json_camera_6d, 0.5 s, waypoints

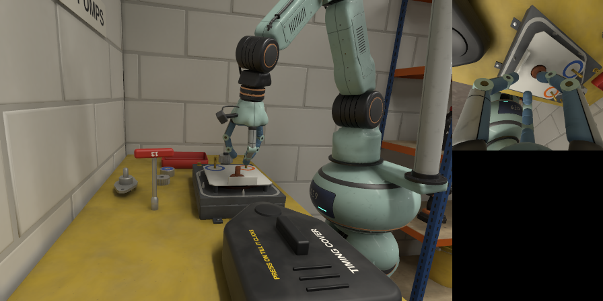R 47 12 669, -9 91 40, -18 -41 89, 36, tips 0 -26 147, 23 13 148, -22 13 148. Base. Camera 1161, 5 -98 -21
{"arm": {"position": [0.047, 0.012, 0.669], "rotation": [-0.980, -0.011, -0.197, -0.175, -0.413, 0.894], "gripper": 0.036, "thumb": [0.000, -0.026, 0.147], "index": [0.023, 0.013, 0.148], "middle": [-0.022, 0.013, 0.148]}, "base": [0.000, 0.000, 0.000]}

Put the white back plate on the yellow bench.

{"arm": {"position": [0.044, 0.052, 0.678], "rotation": [-0.980, -0.011, -0.197, -0.175, -0.413, 0.894], "gripper": 0.046, "thumb": [0.000, -0.031, 0.133], "index": [0.025, 0.014, 0.133], "middle": [-0.024, 0.014, 0.132]}, "base": [0.000, 0.000, 0.000]}
